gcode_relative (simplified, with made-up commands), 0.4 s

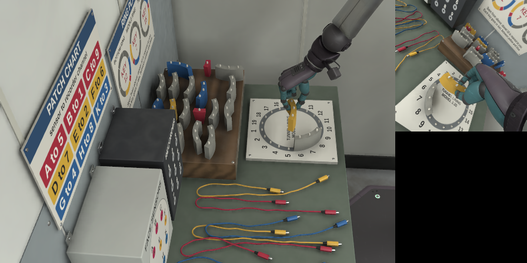R 449 14 65, -5 2 -100, 99 16 -4, 4, tips 15 33 124, 16 59 126, 7 45 63, -10 42 57, -22 41 52. Base. Camera 522 1101 1064, 13 -69 -71, -99 -12 -7

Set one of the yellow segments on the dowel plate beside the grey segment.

G91 G1 X-63.1 Y-36.5 Z-5.0 A0.6 B0.1 C-1.0 S0.5
M100 (thumb) 0.9 0.5 0.2
M100 (ring) -0.9 1.1 -1.1
M100 (little) -0.4 1.2 -0.6
